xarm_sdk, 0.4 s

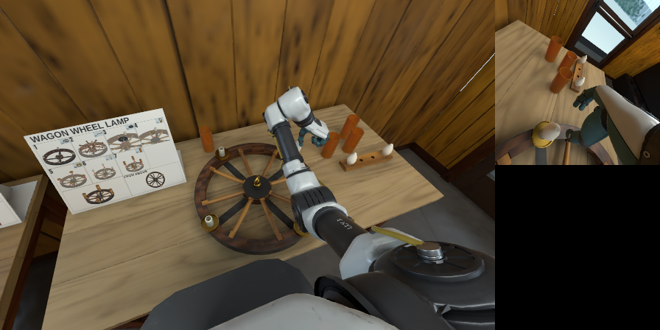R 497 -434 955, 3 1 -100, -26 -97 -2, 47, tips 15 16 124, 24 78 125, 7 78 125, -10 40 66, -22 39 60. Base. Camera 69 -29 1503, 58 -21 -78, -34 -94 0
arm.set_servo_cartesian([497.1, -434.4, 955.0, -179.0, -1.5, -15.1])
arm.set_gripper_position(417)
arm.move_thumb(14.9, 15.9, 124.4)
arm.move_index(24.0, 77.7, 125.4)
arm.move_middle(6.6, 78.3, 124.9)
arm.move_ring(-10.1, 40.2, 65.8)
arm.move_little(-21.6, 39.4, 59.6)
base.move(0.0, 0.0, 0.0)

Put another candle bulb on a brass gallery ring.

arm.set_servo_cartesian([451.8, -477.6, 939.4, -179.2, -1.0, 16.1])
arm.set_gripper_position(416)
arm.move_thumb(14.7, 16.0, 124.5)
arm.move_index(24.5, 78.2, 125.4)
arm.move_middle(6.6, 78.5, 124.9)
arm.move_ring(-10.1, 40.2, 65.4)
arm.move_little(-21.4, 39.5, 59.0)
